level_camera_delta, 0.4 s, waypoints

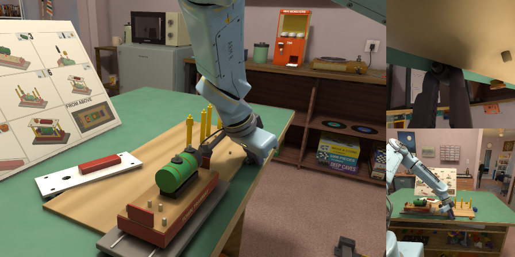R 145 279 571, 44 86 27, -53 0 85, 12. Camera 295, 1 36 93, 100 -4 0

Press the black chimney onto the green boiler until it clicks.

R500491500499500501495
